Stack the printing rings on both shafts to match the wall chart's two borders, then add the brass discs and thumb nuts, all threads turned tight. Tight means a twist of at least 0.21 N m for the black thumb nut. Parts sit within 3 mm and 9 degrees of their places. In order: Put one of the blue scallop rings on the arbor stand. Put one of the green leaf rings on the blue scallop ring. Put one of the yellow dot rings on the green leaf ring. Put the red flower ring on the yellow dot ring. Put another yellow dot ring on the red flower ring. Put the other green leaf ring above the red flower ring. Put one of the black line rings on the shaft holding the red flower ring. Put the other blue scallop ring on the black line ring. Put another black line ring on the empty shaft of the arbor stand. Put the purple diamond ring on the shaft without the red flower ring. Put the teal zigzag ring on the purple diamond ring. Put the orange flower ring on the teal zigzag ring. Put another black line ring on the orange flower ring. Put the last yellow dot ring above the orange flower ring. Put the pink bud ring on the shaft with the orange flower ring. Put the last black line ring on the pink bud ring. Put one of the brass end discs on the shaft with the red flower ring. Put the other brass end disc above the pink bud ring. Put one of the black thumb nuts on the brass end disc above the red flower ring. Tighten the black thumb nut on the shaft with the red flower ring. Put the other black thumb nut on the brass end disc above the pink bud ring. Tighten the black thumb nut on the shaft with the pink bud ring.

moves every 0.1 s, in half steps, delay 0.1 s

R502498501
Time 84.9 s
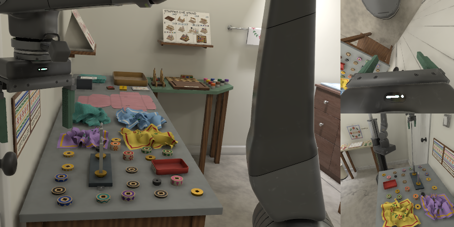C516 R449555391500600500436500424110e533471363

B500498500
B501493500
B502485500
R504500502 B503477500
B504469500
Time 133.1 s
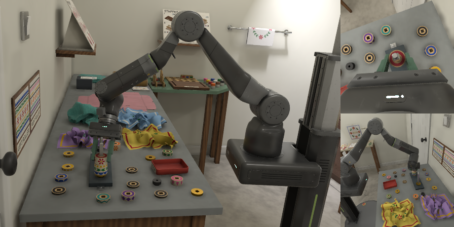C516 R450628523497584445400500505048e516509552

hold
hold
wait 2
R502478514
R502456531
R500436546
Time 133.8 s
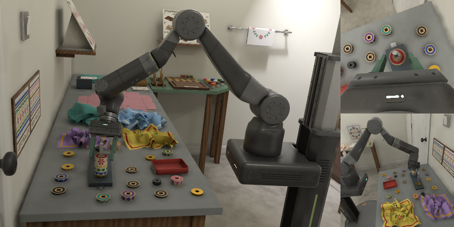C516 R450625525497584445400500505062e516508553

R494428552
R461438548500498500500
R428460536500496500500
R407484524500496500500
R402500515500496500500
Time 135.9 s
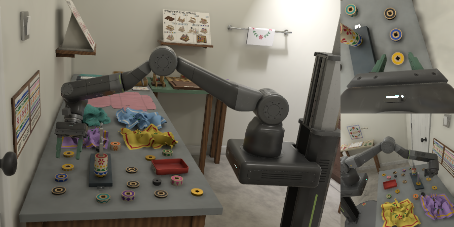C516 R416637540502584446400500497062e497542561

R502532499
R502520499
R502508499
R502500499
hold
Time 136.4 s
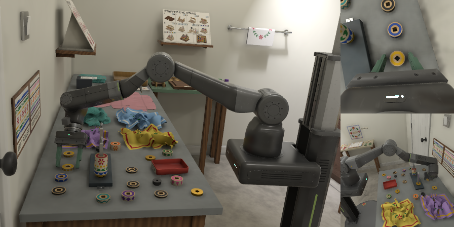C516 R416645540502584446400500497062e495547561

hold
R503498501500500500471
hold
hold
R502498499
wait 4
R502476499
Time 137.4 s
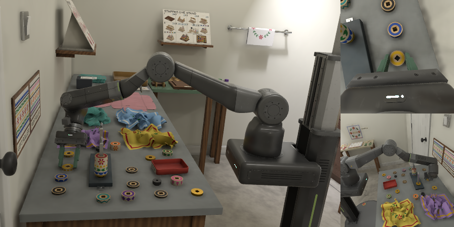C516 R416645540502584446400500497043e495547561

R502450499
R504424499500502500500
R504410499500506500500
R506400498500514500500
R510398497500524500500
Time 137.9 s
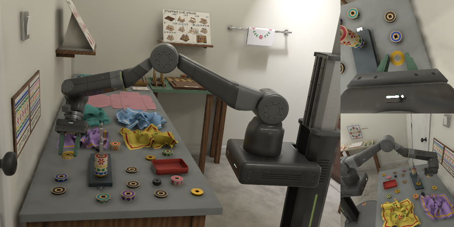C516 R416630540500584446400500499043e499537561

R513398494500528500500
R520402489500530500500
R538416481500534500500
R556432473500536500500
R573456466500534500500
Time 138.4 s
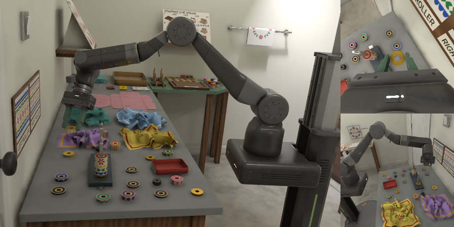C516 R421604537486584448404500526043e513512559

R584478460499530498500
R588492459499528498500
R584498460500526500500
R568504469500520500500
R550512479500512500500
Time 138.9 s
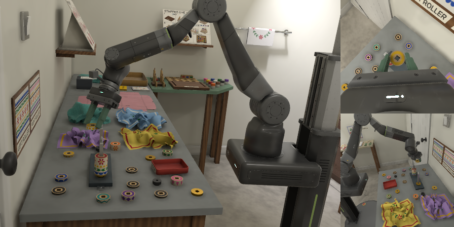C516 R443598527471584454415500553043e534491553

R526514489500506500500
R507510496
R500506500
hold
R503498501
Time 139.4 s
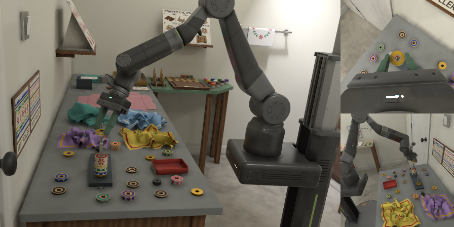C516 R449601524468584455419500558043e538489551

hold
R503500501
R503512501
R503526501
R503532501
R503532501
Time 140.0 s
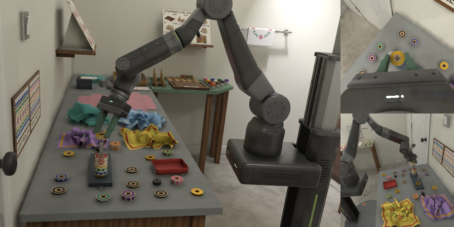C516 R450605524468584456419500558043e536490551

R503534501
R502536499
R502542499
R503548501502500499500
R503540501
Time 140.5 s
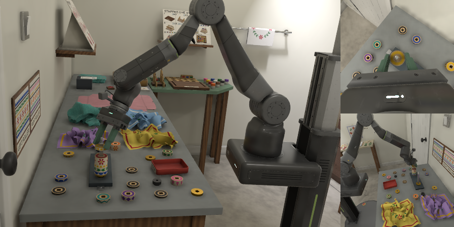C516 R450616524468584456419500558043e530495550

R503524501
R503510501
hold
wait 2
R502498499500500500519
hold
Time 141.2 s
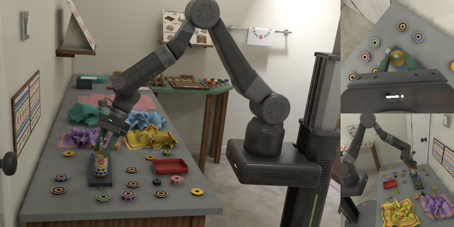C516 R450621524469584456419500558043e527498549

hold
hold
hold
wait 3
R514484518
R527470537
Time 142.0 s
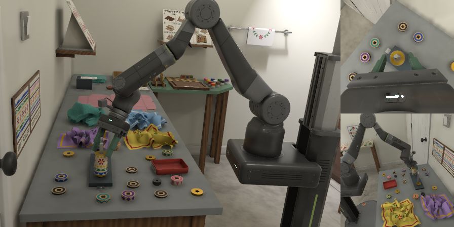C516 R450621524469584456419500558062e527498549

R544462557498502501500
R555468571498504501500
R563486578500508500500
R568504579500510500500
R568514581500510500500
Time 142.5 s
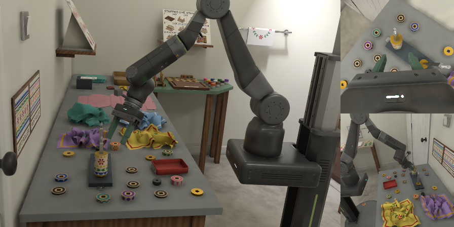C516 R462614540467584457421500561062e536489559

R568518581502512499500
R568520581502512499500
R570520580500512500500
R570518580500512500500
R570518580500512500500
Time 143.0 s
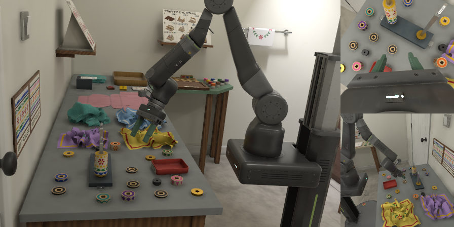C516 R480619562462584461428500569062e542485571

R570520580499510498500
R570520578499510498500
R567526577502512499500
R561532573502512499500
R547536554
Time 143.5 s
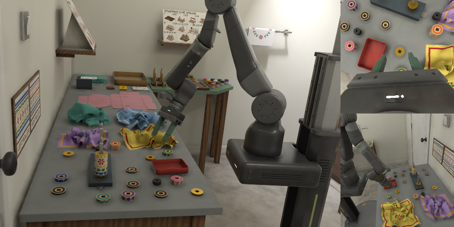C516 R499625584458584465436500577062e545486587

R531538532500502500500
R515530514
R505516503
R501506497
hold
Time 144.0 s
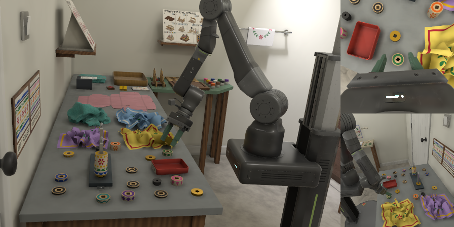C516 R506634593457584466438500579062e542491599

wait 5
R501500497
hold
hold
hold
R502514499
R502532499
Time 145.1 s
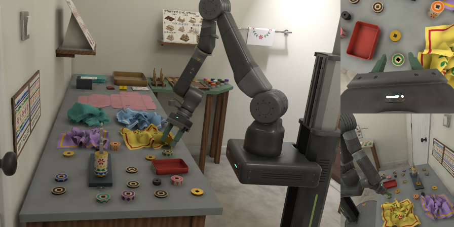C516 R506634592457584466439500579062e542492599

R502540499
R502540499
R502532499
R502522499
hold
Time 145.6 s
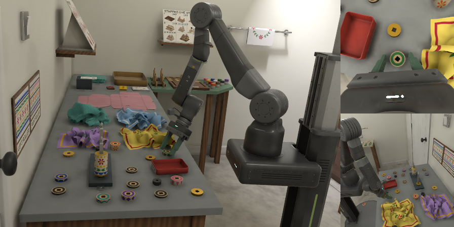C516 R506644592457584466439500579062e535500605

hold
R501498497
hold
R501500497500500500471
hold
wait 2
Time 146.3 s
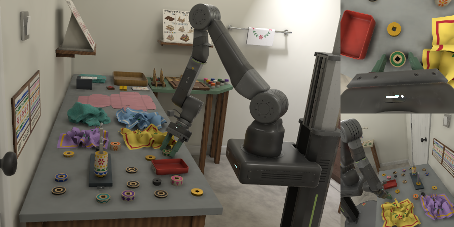C516 R506645592457584466439500579062e534502606

hold
R502498499
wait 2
R499476496
R494450489
R477436468502496499500
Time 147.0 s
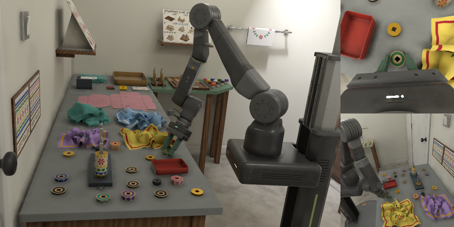C516 R506643592457584466439501579043e535500605

R460436448500492500500
R447442433500490500500
R441450429500490500500
R440452425500490500500
R442452424501490502500
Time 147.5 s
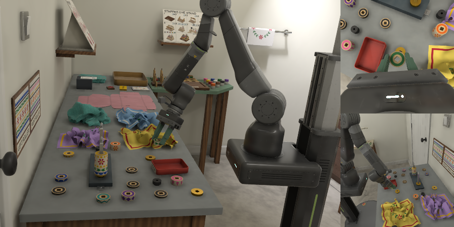C516 R495627578460584464433500574043e541488584

R442452424499490503500
R440452427498490501500
R440452427500490500500
R440452427501490502500
R440450427499490503500
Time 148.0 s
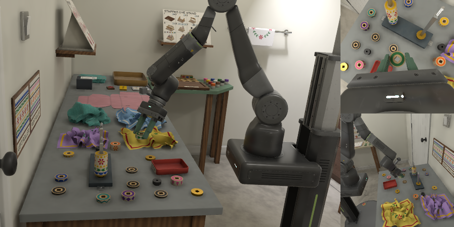C516 R478615558464584460426500568043e544484568

R442452426498490501500
R442454426500490500500
R440456427500490500500
R440464425500490500500
R440474427498490501500
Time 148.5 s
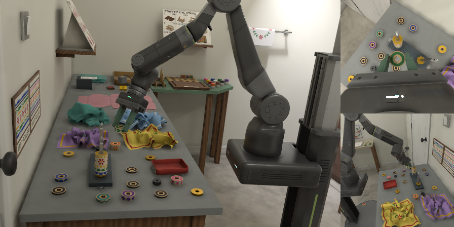C516 R461602537468584457420500560043e544484558

R450492438499492503500
R465506457499494503500
R484510478
R496508495
R503504501
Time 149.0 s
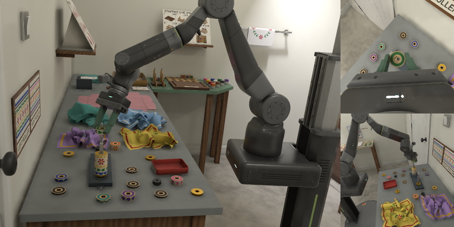C516 R449601523470584454416500555043e537489551

hold
hold
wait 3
R501498504
hold
hold
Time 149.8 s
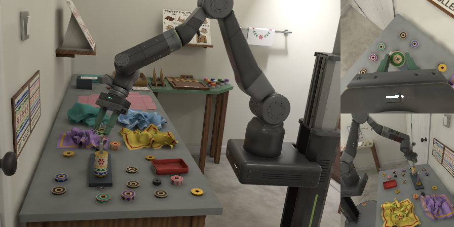C516 R449601523470584454416500555043e537489551

hold
R502512499
R501526497
R501532497
R504532499
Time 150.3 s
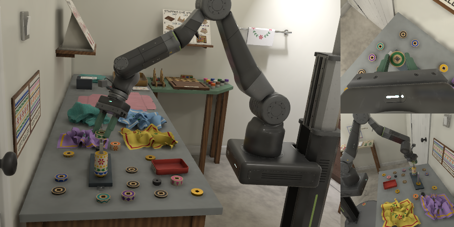C516 R449605523470584454416500555043e535491551

R503530501
R503530501
R503536501
R501538502
R503532501
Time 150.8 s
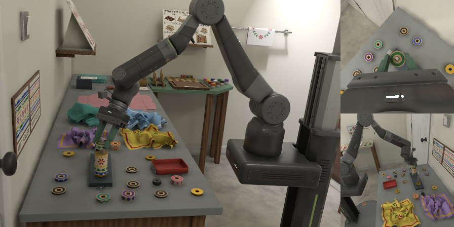C516 R449615523470584454416500555043e530495550

R503520501
R503508501
hold
hold
R503500501502500499519
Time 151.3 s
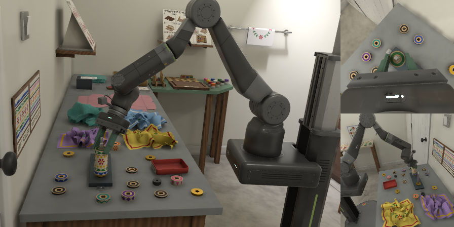C516 R449619523470584454416500555043e527497550

hold
R503498501500500500500
hold
R500498500
hold
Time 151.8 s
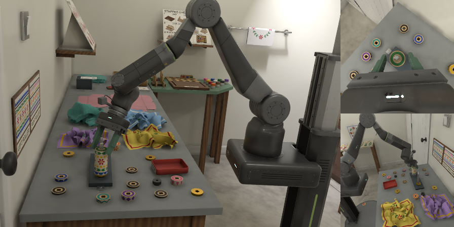C516 R449619523470584454416500555062e527497550

hold
R503498501
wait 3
R511486513
R522474529
R540462538500498500500
